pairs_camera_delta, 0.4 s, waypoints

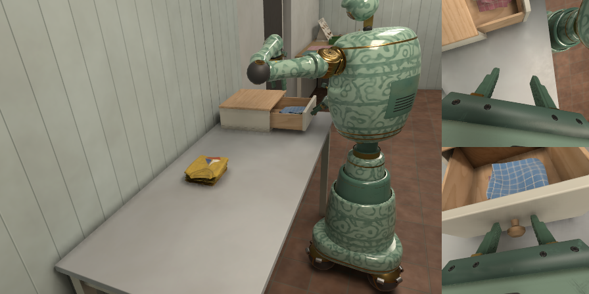R 541 -210 1912, -63 50 59, 42 -42 81, 59. L 285 -298 1620, 22 83 52, 60 31 -74, 61. Base. Camera 1558, -9 -90 -43

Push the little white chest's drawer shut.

R: position x=-16 y=-3 z=+7 rotation rx=+0.2 ry=-0.3 rz=+0.1 grip=+1 | L: position x=-1 y=+0 z=+1 rotation rx=+0.0 ry=+0.0 rz=-0.1 | base forward=+0 left=+0 turn_left=+0.0
